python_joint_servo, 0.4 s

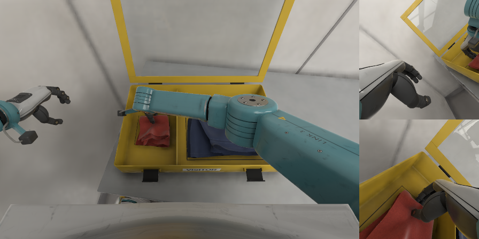R joints 65 -13 -93 54 35 -69 78, 485 113 29, -16 0 -99, 99 2 -16, 15, tips 13 31 124, 21 60 125, 4 62 125. L joints 41 98 -65 137 15 -38 79, 402 359 203, 27 -2 -96, -96 7 -27, 50, tips 15 -14 124, 21 -79 125, 4 -79 126. Torso joints 362. Base. Head 0 58. Camera 119 0 604, 53 0 -85, 0 -100 0
right.servo_j([1.127, -0.219, -1.615, 0.944, 0.609, -1.200, 1.362])
right.gripper.move(0.015)
right.move_thumb(0.013, 0.031, 0.124)
right.move_index(0.021, 0.060, 0.125)
right.move_middle(0.004, 0.062, 0.125)
left.servo_j([0.722, 1.702, -1.127, 2.396, 0.260, -0.660, 1.384])
left.gripper.move(0.050)
left.move_thumb(0.015, -0.014, 0.124)
left.move_index(0.021, -0.079, 0.125)
left.move_middle(0.004, -0.079, 0.126)
torso.move(0.362)
base.move(0.000, 0.000, 0.000)
head.move(-0.001, 1.012)

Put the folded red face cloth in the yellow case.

right.servo_j([1.143, -0.209, -1.633, 0.983, 0.535, -1.205, 1.417])
right.gripper.move(0.036)
right.move_thumb(0.016, 0.018, 0.124)
right.move_index(0.021, 0.072, 0.126)
right.move_middle(0.004, 0.072, 0.125)
left.move_middle(0.004, -0.079, 0.125)
